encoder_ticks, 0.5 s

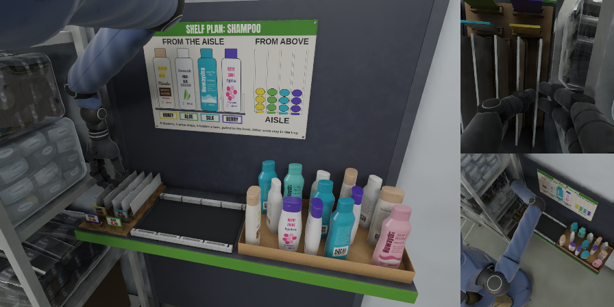R joints 91 -8 -123 70 -59 12 81, 778 219 72, -1 -1 -100, 0 100 -1, 1, tips 0 -13 177, 15 11 179, -15 11 179. Torso joints 910. Base. Camera 59 -416 605, 87 23 -45, 24 -97 -2
3081,1952,645,2845,1378,2180,2972,1,0,-13,177,15,11,179,-15,11,179,910,0,0,2048

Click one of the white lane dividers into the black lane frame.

3081,1952,645,2845,1378,2180,2972,0,0,15,160,15,-12,167,-15,-11,167,910,0,0,2048
